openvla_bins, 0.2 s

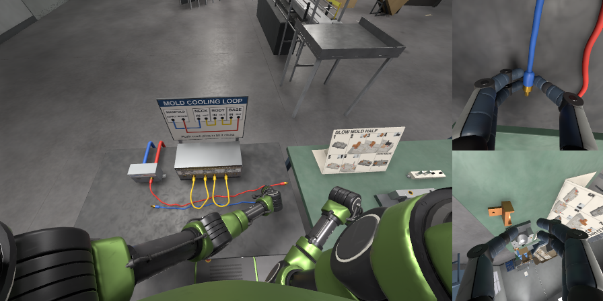R 550 266 748, 56 12 82, -16 -95 25, 30, tips 0 -24 145, 12 23 147, -12 23 147. L 228 299 959, 9 59 80, -2 -80 60, 15, tips 0 18 145, 12 -15 147, -12 -14 147. Base. Camera 977, 0 -57 -82

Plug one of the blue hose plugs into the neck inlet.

128 128 128 128 128 128 60 128 128 128 128 128 128 128 128 128 128 128 128 128 128 128 0 128 111 118 128 141 122 128 141 122 128 128 128
